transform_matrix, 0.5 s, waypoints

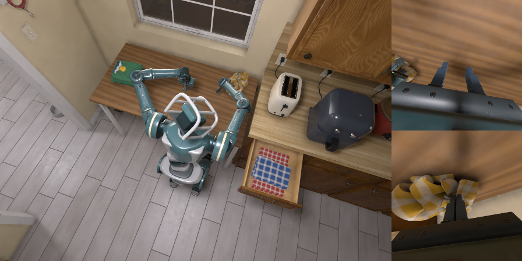R 689 -118 851, 57 -17 -80, 31 95 2, 2. L 455 151 995, 21 -4 -98, 0 100 -5, 40. Base. Camera -431 -198 2278, 40 13 -91, 34 -94 2
right matrix: -0.760 0.312 0.571 0.689 0.259 0.950 -0.174 -0.118 -0.596 0.016 -0.803 0.851; gripper: 0.002
left matrix: -0.978 0.001 0.211 0.455 -0.008 0.999 -0.045 0.151 -0.210 -0.045 -0.977 0.995; gripper: 0.040
base: 0.000 0.000 0.000

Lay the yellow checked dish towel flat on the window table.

right matrix: -0.748 0.450 0.487 0.647 0.443 0.886 -0.137 -0.097 -0.493 0.114 -0.862 0.929; gripper: 0.000
left matrix: -0.984 0.021 0.175 0.437 -0.025 0.967 -0.255 0.168 -0.175 -0.255 -0.951 1.019
